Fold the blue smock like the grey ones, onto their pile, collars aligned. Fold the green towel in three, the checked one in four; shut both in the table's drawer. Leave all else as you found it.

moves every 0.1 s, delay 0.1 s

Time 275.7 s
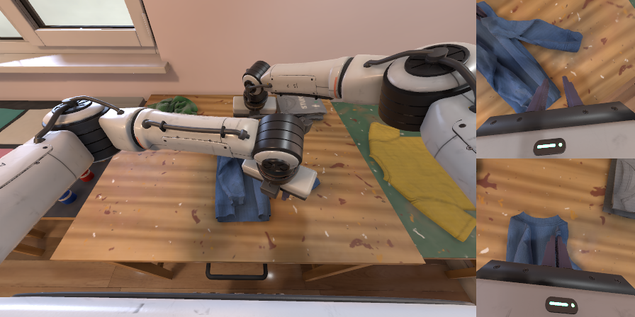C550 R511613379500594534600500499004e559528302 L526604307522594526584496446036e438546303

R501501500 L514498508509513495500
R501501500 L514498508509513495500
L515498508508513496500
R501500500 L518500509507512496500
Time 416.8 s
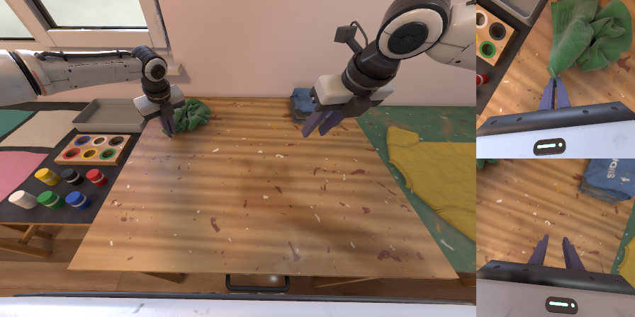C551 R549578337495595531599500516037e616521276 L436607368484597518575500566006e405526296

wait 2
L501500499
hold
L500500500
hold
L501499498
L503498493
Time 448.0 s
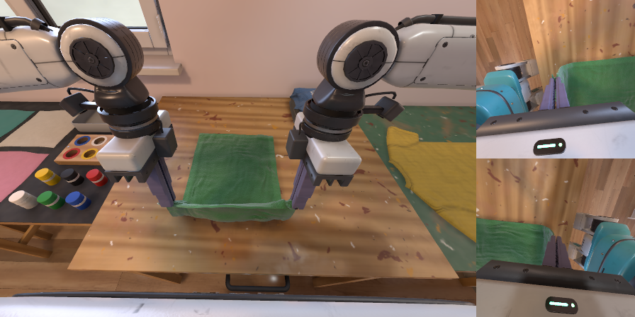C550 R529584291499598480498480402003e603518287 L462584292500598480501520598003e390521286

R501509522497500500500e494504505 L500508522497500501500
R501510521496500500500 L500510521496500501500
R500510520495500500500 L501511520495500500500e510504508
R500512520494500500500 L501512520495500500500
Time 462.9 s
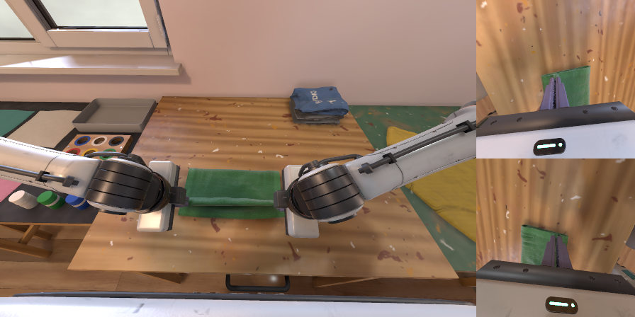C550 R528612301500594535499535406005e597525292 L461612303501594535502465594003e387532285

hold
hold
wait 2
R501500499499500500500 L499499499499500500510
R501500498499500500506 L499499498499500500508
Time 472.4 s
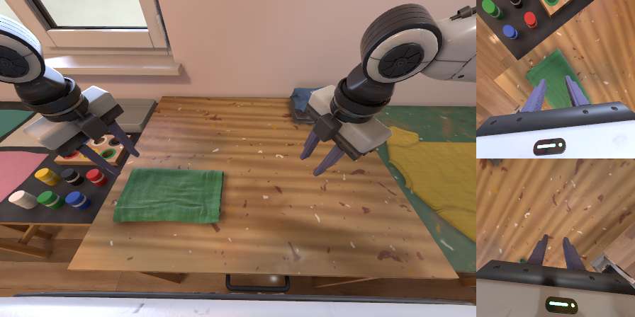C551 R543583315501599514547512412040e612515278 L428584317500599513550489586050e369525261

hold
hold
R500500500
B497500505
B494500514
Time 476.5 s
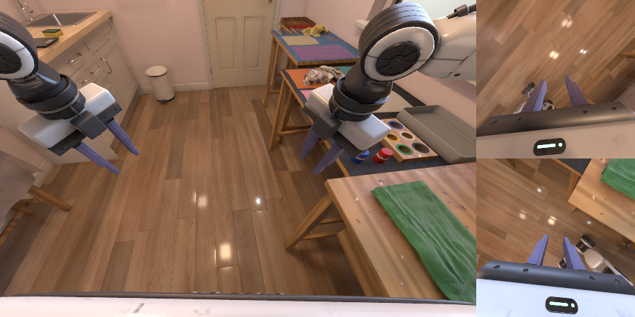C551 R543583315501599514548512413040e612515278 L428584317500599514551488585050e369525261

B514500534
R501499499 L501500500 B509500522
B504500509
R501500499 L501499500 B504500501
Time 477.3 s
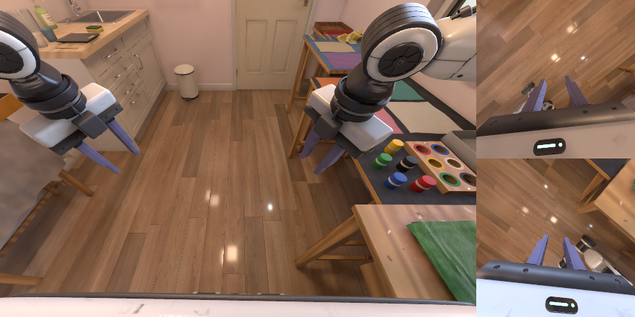C550 R543583315501599514548512413040e613515278 L428583317500599514551488585050e370525262

B542500500
B549500500
L500501501 B554500500
B559500500
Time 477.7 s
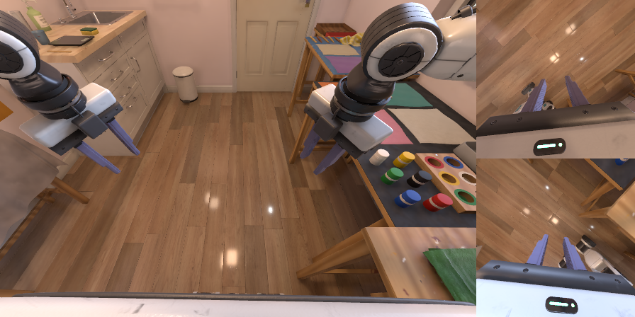C550 R543583315501599514548512413040e613515281 L428583317500599514551488585050e370525265

B563500500
B566500500
B568500500
B570500500
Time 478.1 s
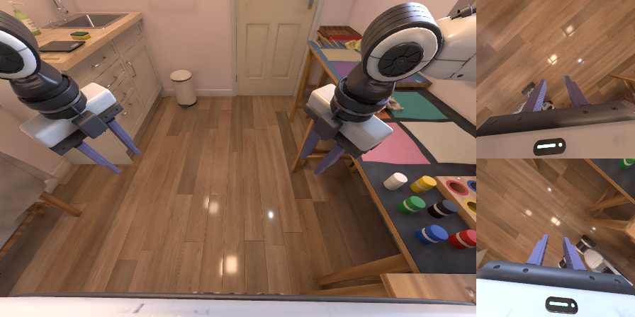C550 R543583315501599514548512413040e613515278 L428584317500599514551488585050e370525261

B570500500
B570500500
B568500500
B566500500
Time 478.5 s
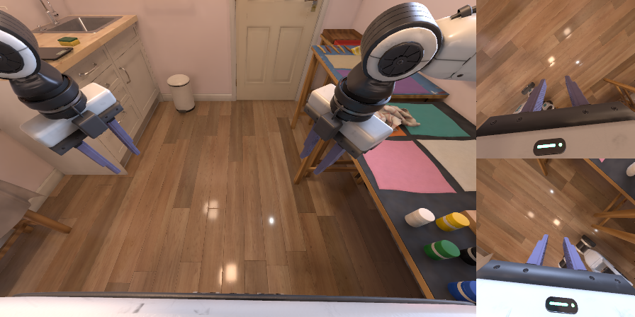C551 R543583315501599514548512413040e613515277 L428584317500599514551488585050e370525261

B563500500
B558500500
B553500500
B548500500
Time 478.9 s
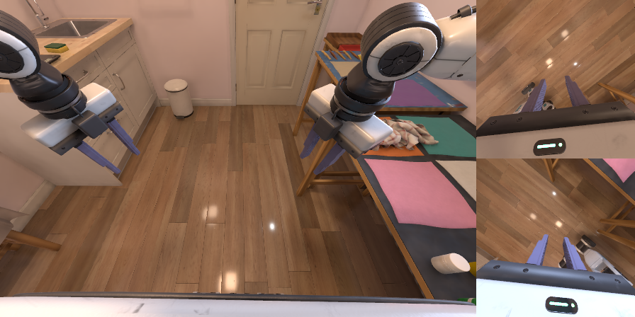C551 R543583315501599514548512413040e613515280 L428584317500599514551488585050e370525264

B542500500
B534500500
B527500500
B519500500
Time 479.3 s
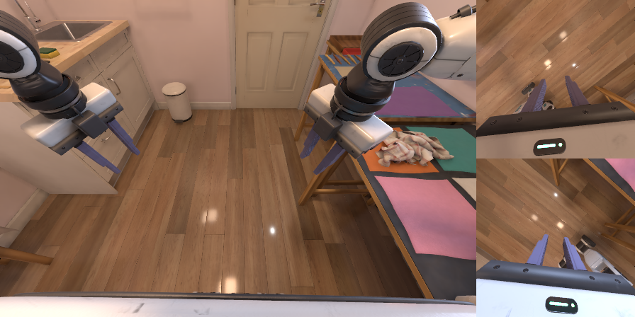C551 R543583315501599514548512413040e613515277 L428584317500599514551488585050e370525261

B511500500
B505500499
B506500492
B512500481
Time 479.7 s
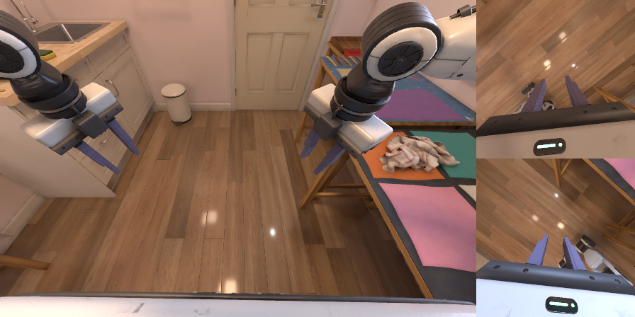C551 R543583315501599514548512413040e613515277 L428584317500599514551488585050e370525261

B521500469
L501501502 B529499458
B536498447
R501500500 L502500501 B541498439
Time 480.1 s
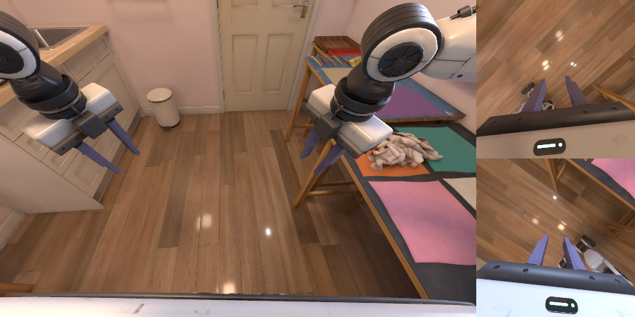C550 R543583315501599514548512413040e614515277 L428584317500599514551488585050e371525267

B546497433
R501500500 B549497428
L500500501500501500500 B551496424
B551496423
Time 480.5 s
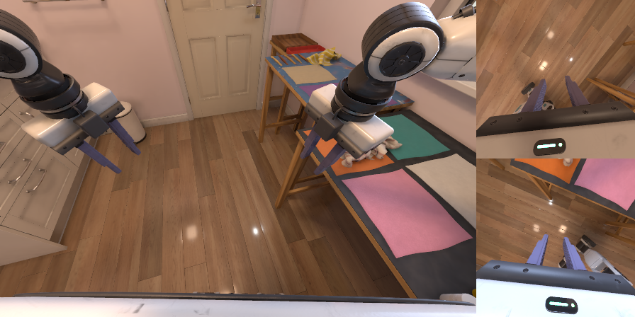C550 R544583315501599514548512413040e613515277 L429584317500599514551488585050e370525262

B551496424
B549497427
B545497432
L500500499 B541498438
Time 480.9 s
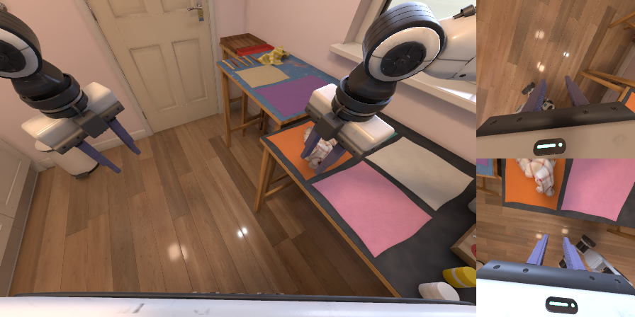C551 R544583315501599514548512413040e613515277 L429584317500599514552488585050e370525262

R500500499 B536498446
B529499456
B522499467
R499499499 L499499498 B514499478
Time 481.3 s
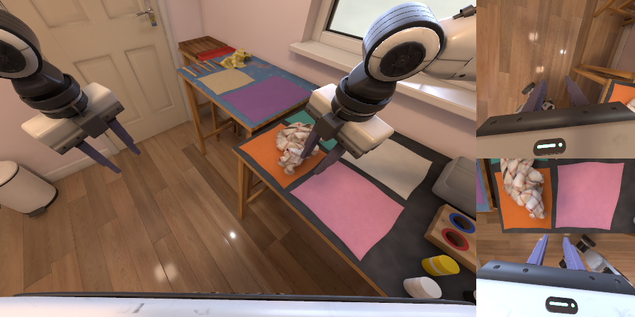C551 R543583315501599514548512413040e613515277 L429584317500599513552489585050e370525264

L499499499500499500500 B507500490
L499499499
hold
hold
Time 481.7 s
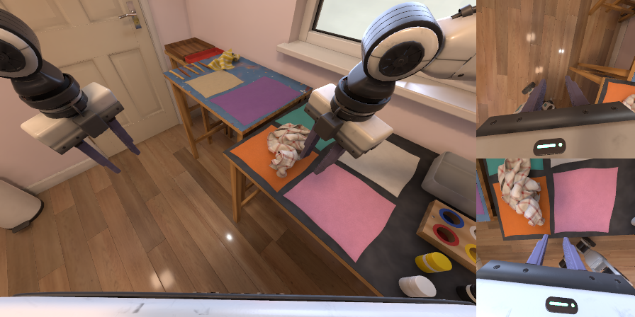C551 R543583315501599514548512413040e613515277 L428584317500599513551489585050e370525261

hold
hold
hold
R499501502500503500500
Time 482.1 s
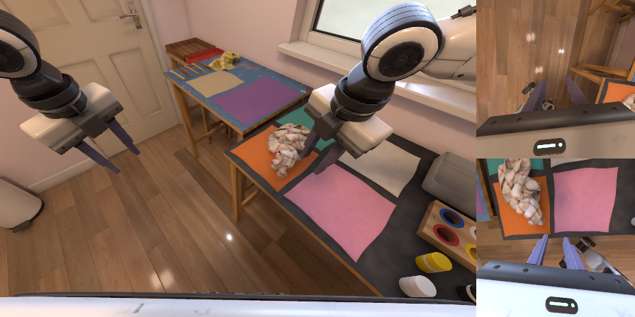C551 R543583315501599514548512413040e613515277 L428584317500599514551489585050e370525261

R498503506500506500500
R497505509499508501500
R496505512499511501497
R495506514499514501500
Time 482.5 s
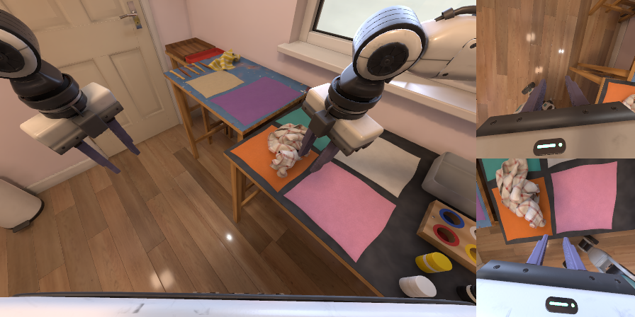C550 R542585318502599513537511408040e610516280 L428583317500599514551489585050e370525261

R493508516499516501500
R493508517499517501500
R494508518499517501496
R494508518499517501500
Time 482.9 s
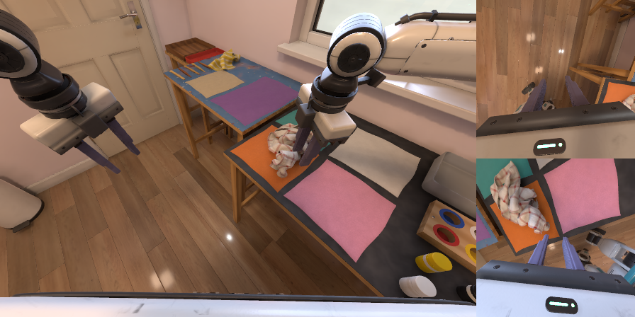C551 R540588325503599510516510402032e606516284 L428584317500599514551489585050e370525261

R493508517499517501500e486501510
R493508517499517502500e487501509
R493508518499517502497e487502509
R494510516499517501500
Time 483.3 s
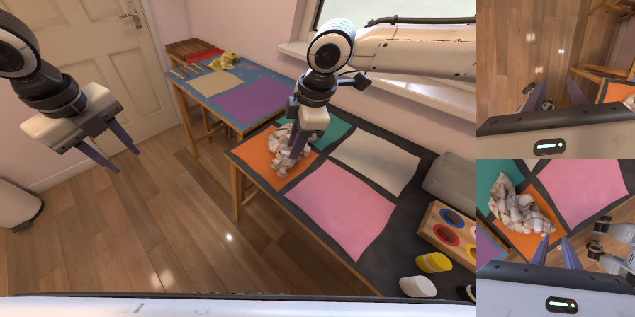C551 R537591332503600507490507401030e600517289 L428583317500599514551489585050e370525262

R494511515499517501500
R493512514499517501500
R493514513500517501500
R494515512500517502500
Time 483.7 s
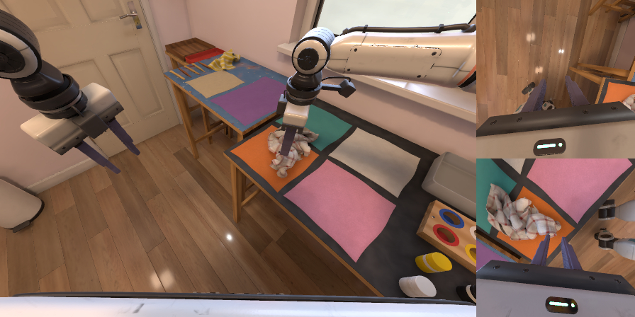C550 R534596339503600504464505407030e593520293 L428584317500599514551489585050e370525262

R494514512499517502497
R494514512499517501500
R494515512499517501500
R494515512499517502500
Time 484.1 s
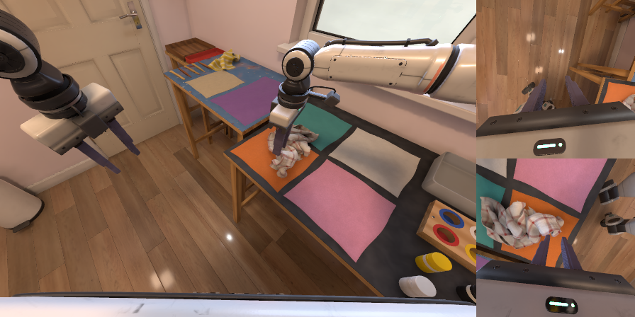C551 R531603344502600502441503419028e588524296 L428584317500599514551489585050e370525261

R494516511499516502500e490507504
R495518508500511501500
R498518505500505500500
R499517502500502500500
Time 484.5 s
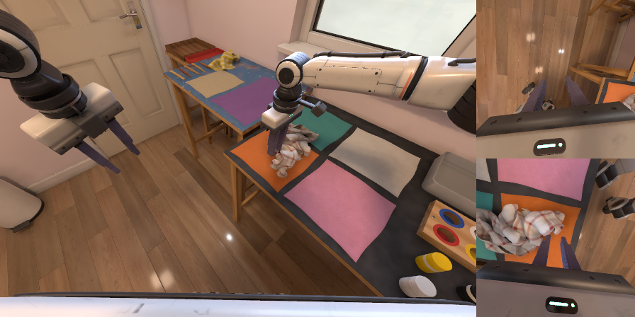C551 R529610348500600500426500433027e584528298 L428584317500599513551489585050e370525261

R500513501
R500507500
hold
R500500500
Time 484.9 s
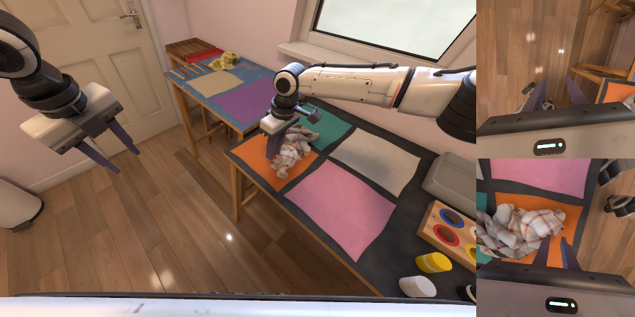C550 R529615349500600500425500433027e582531299 L428584317500599514551489585050e370525261

hold
R500501500
R500505500
R500511500
R500515500
R500518500
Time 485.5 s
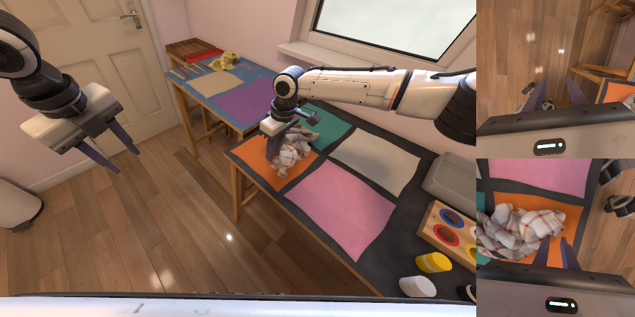C550 R529617349500600500425500433027e582533299 L428584317500599514551489585050e370525262

R500519500
R500519500
R501517500e498505500
R501513500
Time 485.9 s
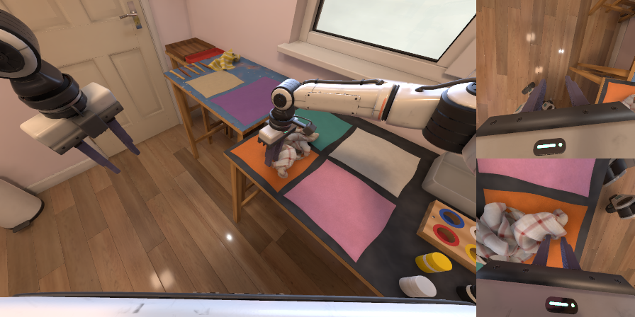C550 R529625349500600500425500433027e581537299 L428584317500599514551489585050e370525261

R500507500
hold
hold
R500501500500500501490
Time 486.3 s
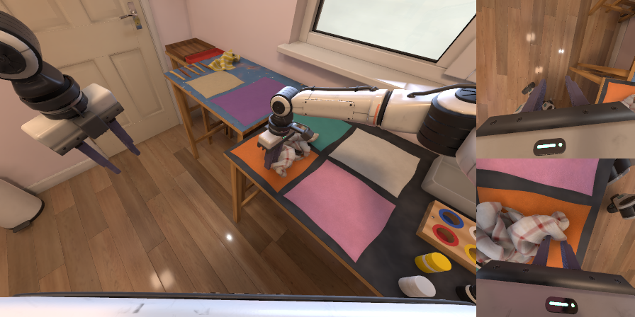C550 R529629349500600500425500433027e580538299 L428584317500599514551489585050e370525262

R500501500500500501490
R500501499500500500490
hold
R500501500500500500490
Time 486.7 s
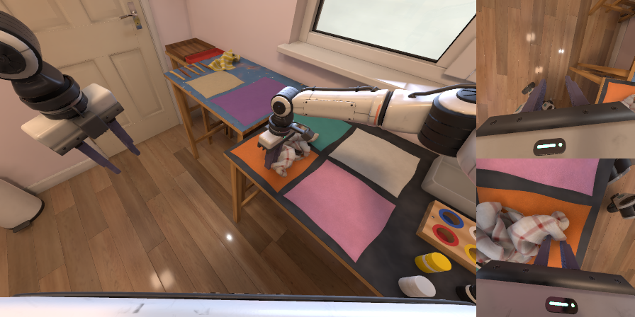C550 R529629349500600500425500433017e581538299 L428584317500599513551489585050e370525261

hold
hold
hold
R500500500499500500493
R500500500499500500493
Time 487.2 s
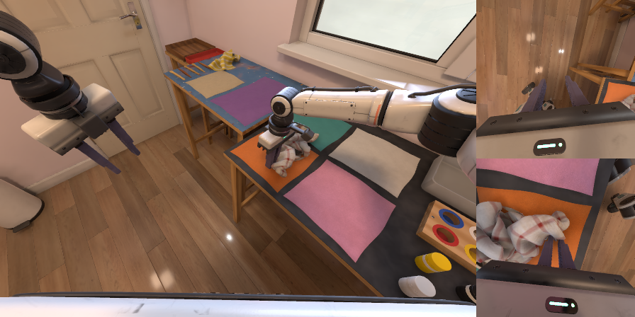C550 R529629349500600501425500433014e581538299 L428584317500599514551489585050e370525261

R501502500500500500500
R500503500
hold
hold
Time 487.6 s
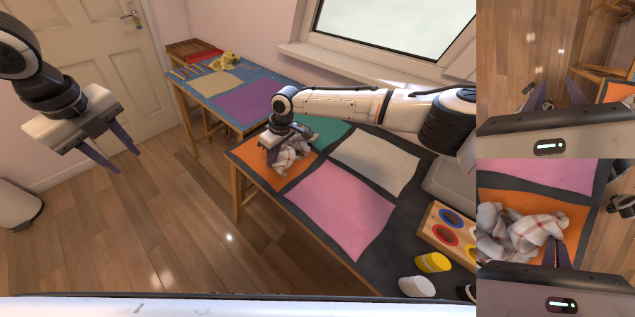C550 R529629349500600500425500433005e581538299 L428584317500599514551488585050e370525262

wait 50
R500497501
R500491501
R499483502
R499477502500500500495
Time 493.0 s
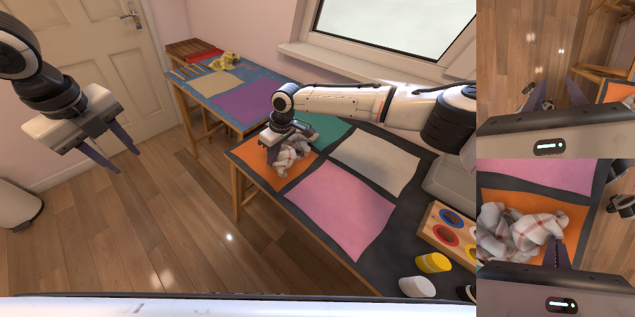C551 R529626349500600500425500433003e581537299 L428584317500599513551489585050e370525261

R499475502
R499476501
R499480501
R500485501
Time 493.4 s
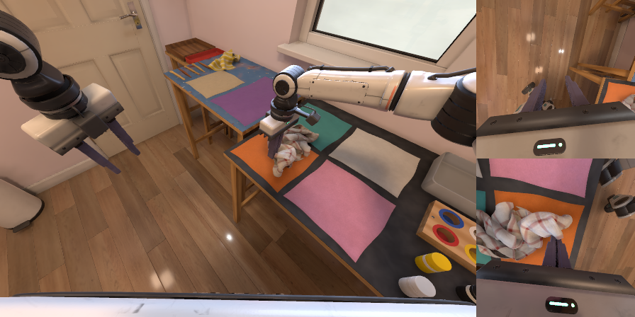C550 R528614349500600500425500433002e582532299 L428584317500599513551489585050e370525261

hold
R500498500
R500500500
hold
R500499500
R501496501501500501500
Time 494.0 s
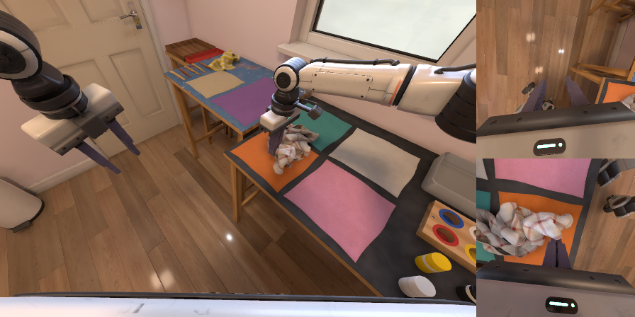C550 R528613350500600500425500433002e582531299 L428584317500599513551489585050e370525261

R502492502502500501500e505493498
R504487503502500502500e507490497
R505482504502500503500
R506477506503500503500
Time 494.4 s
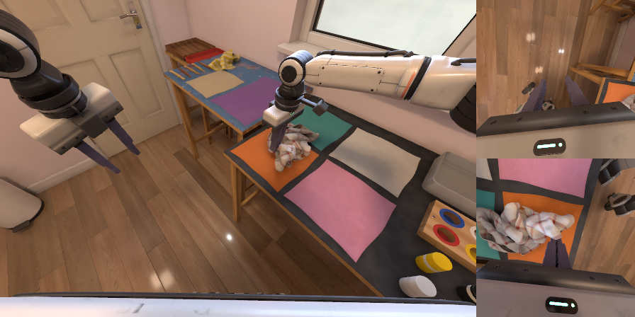C551 R530607351498600502426500433002e584528298 L428583317500599513551489585050e370524261

R507473507504500503500
R508468508505500504500
R510464509506500505500
R510463509506500505500e517485489
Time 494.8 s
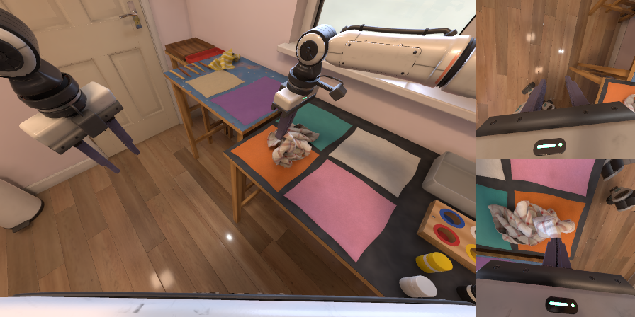C551 R533595354492599509425500433002e590523295 L428583317500599513551489585050e370525261

R510463509505500505500e515485489
R509462509505500505500
R509462509506500505500
R509461508507500506500
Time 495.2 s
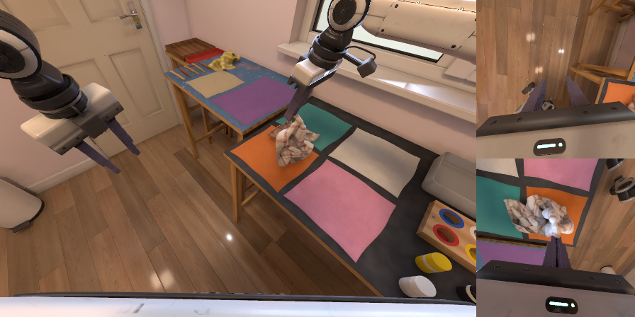C551 R537578358484597518426500433002e597518290 L428584317500599513551489585050e370525261

R509461507508500507500
R508460507509500508500e517491485
R507460507509500508500
R507460507508500508500
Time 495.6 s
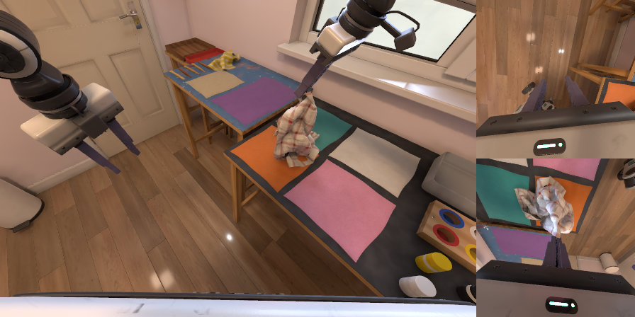C551 R541561361473592530426500433002e604514285 L428584317500599513551489585050e370525261

R507460506508500507500
R507460506509500507500
R507460506509500508500e511494487
R507460506509500508500
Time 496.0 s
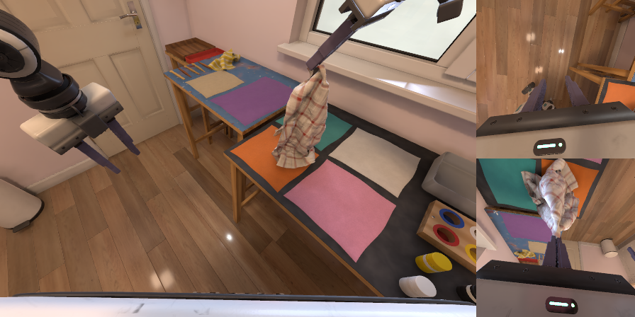C551 R544543364463584541426500433002e610512279 L428584317500599513551489585050e370525261

R507460507508500508500
R507460506508500508500
R506460505509501507500
R505458504510501507500
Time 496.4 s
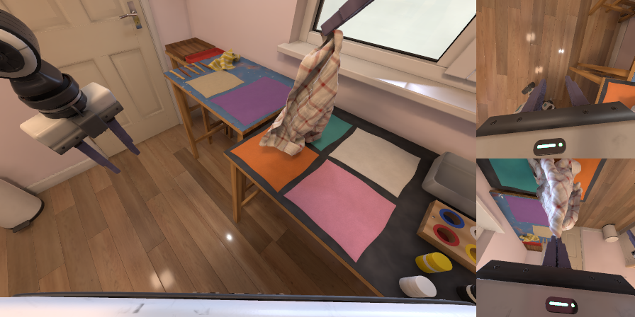C551 R547525366454573551426500433002e613511275 L428584317500599513551489585050e370525261

R504457503511501507500e506495491
R503458502511501506500e506494490
R503458501511501506500e505496492
R503457501511501506500e503496494
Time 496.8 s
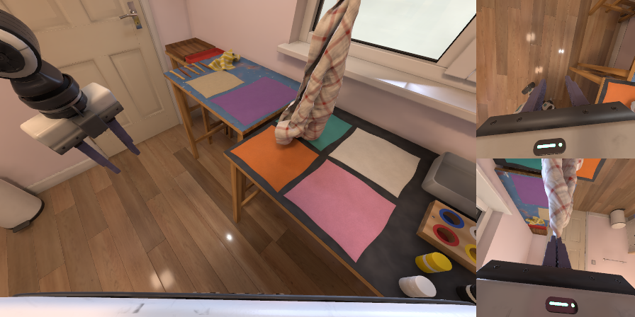C550 R549507367448559562425503434002e615509272 L428584317500599514551489585050e370525261

R503457502511501507500e502497495
R503457502511501507500e502497495
R503458501510501506500
R503462501510501505500
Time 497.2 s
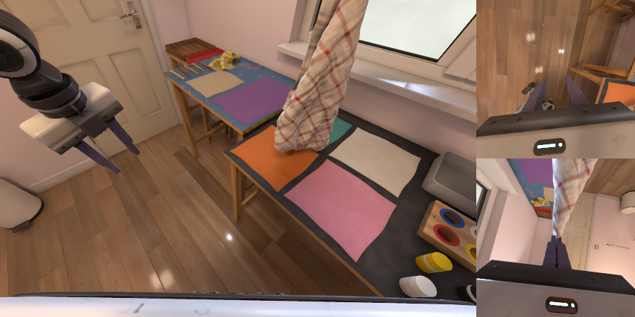C551 R550488368444543571423506436002e616507269 L428583317500599513551489585050e370525261

R502467501509501505500
R502473501507501505500
R502477501506500504500
R501483501504500502500
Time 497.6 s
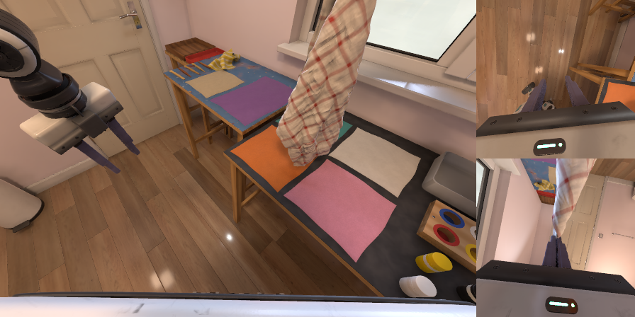C551 R551474368442530576422507438002e616506269 L428583317500599514551489585050e370525261

R500488500503501502500
R500494500
R501498500501500500500
hold
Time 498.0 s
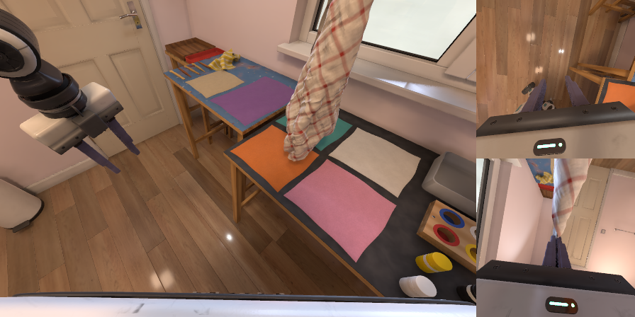C550 R551470368442526578421508439002e616505269 L428583317500599513551489585050e370525262

hold
hold
hold
hold
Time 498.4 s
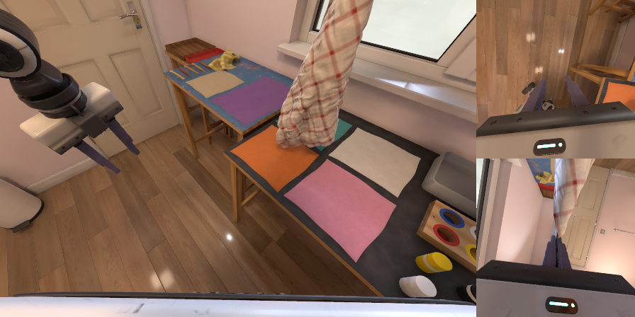C551 R551470368442526577422508438002e616505269 L428583317500599513551489585050e370525261

hold
hold
hold
hold
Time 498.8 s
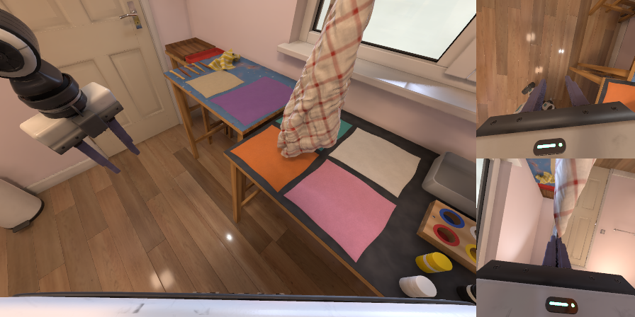C551 R551470368442526577422508438002e616505269 L428583317500599513551489585050e370525261

hold
hold
hold
hold
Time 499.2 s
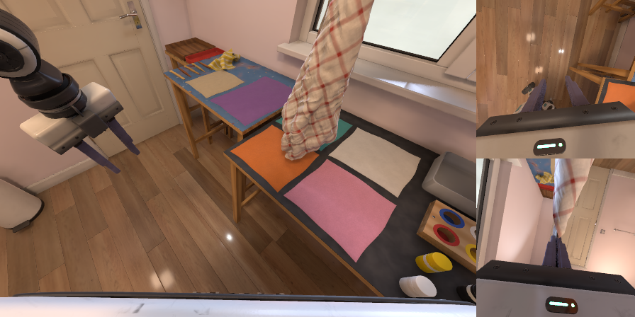C551 R551470368442526577422508438002e616505269 L428583317500599513551489585050e370525261

hold
hold
hold
hold
